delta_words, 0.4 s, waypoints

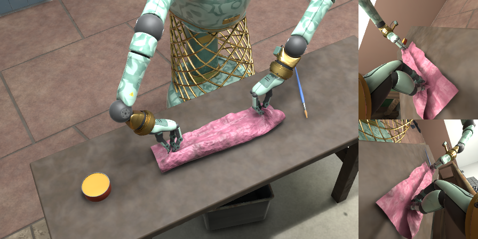R -89 929 702, 15 96 -23, 90 -4 43, 0, tips 13 31 105, 18 42 105, 4 40 105. L 168 928 825, 5 98 -17, 90 3 43, 0, tips 10 -33 104, 18 -40 105, 3 -43 107. Camera 1432, -6 76 65, 100 7 0

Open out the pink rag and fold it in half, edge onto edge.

R left 6 up 1 away 10 tipaway 4 cw 1t505537478i497475486m501488493 L down 1 away 5 tipnear 1 cw 2 tipleft 2t507468481i498521488m501515492
